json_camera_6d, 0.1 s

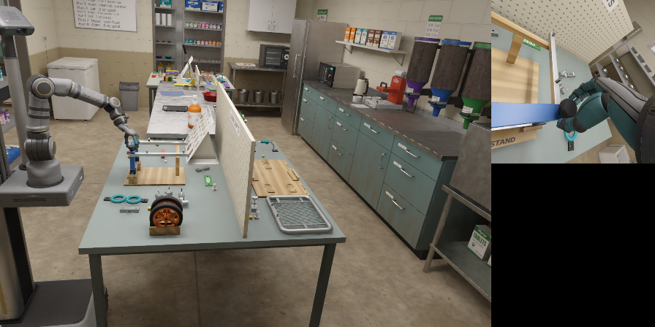R -556 -82 1715, -8 92 37, 86 25 -45, 41, tips 13 12 105, 18 66 105, 3 65 105. Base. Camera 831, 8 -92 -38
{"arm": {"position": [-0.556, -0.082, 1.715], "rotation": [0.507, -0.285, 0.813, 0.858, 0.255, -0.445], "gripper": 0.041, "thumb": [0.013, 0.012, 0.105], "index": [0.018, 0.066, 0.105], "middle": [0.003, 0.065, 0.105]}, "base": [0.000, 0.000, 0.000]}

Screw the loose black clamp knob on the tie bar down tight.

{"arm": {"position": [-0.556, -0.083, 1.716], "rotation": [-0.077, -0.379, 0.922, 0.994, 0.039, 0.099], "gripper": 0.040, "thumb": [0.013, 0.013, 0.105], "index": [0.018, 0.066, 0.106], "middle": [0.003, 0.065, 0.105]}, "base": [0.000, 0.000, 0.000]}
